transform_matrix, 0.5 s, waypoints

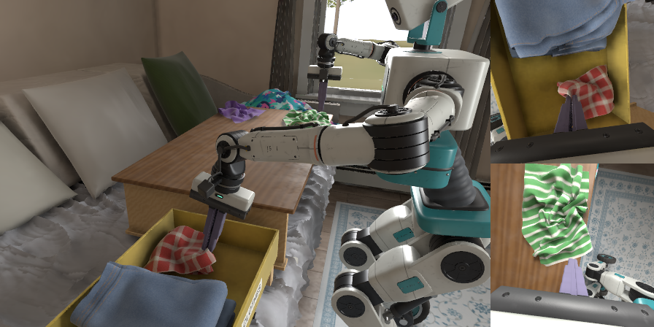R 357 -358 852, 0 0 -100, -100 -2 0, 0. L 485 461 698, 24 1 -97, 97 2 24, 3. Base. Camera 193 1060 1184, 30 -87 -39, -94 -33 2
right matrix: 0.017 -1.000 0.000 0.357 -1.000 -0.017 -0.002 -0.358 0.002 0.000 -1.000 0.852; gripper: 0.000
left matrix: -0.018 0.970 0.242 0.485 1.000 0.017 0.006 0.461 0.001 0.242 -0.970 0.698; gripper: 0.003
base: 0.000 0.000 0.000

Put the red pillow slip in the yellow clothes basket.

left matrix: -0.018 0.967 0.253 0.442 1.000 0.018 0.003 0.461 -0.002 0.253 -0.967 0.669; gripper: 0.005
